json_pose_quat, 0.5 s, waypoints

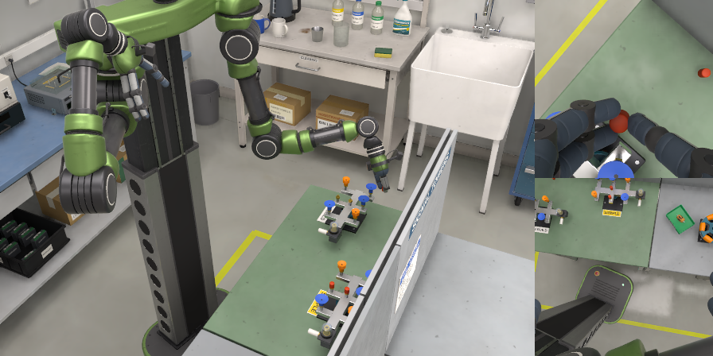R 234 -231 1605, 32 22 -92, 47 -88 -5, 126, tips 0 -75 146, 12 74 147, -12 74 147. L 478 492 1019, 12 25 -96, 77 -63 -7, 5, tips 0 11 145, 12 -11 146, -12 -12 147. Base. Camera 1282 -936 2285, -55 57 -61, 74 67 -3
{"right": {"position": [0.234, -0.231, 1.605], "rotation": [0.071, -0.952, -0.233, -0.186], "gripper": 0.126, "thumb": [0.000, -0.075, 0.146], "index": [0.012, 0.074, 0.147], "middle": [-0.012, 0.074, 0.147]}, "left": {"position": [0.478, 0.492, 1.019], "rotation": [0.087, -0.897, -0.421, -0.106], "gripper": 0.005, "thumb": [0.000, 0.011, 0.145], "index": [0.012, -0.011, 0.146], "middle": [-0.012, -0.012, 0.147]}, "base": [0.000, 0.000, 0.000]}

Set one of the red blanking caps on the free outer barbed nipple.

{"left": {"position": [0.364, 0.428, 1.027], "rotation": [0.089, -0.907, -0.401, -0.094], "gripper": 0.000, "thumb": [0.000, 0.004, 0.143], "index": [0.012, -0.006, 0.144], "middle": [-0.012, -0.004, 0.144]}}
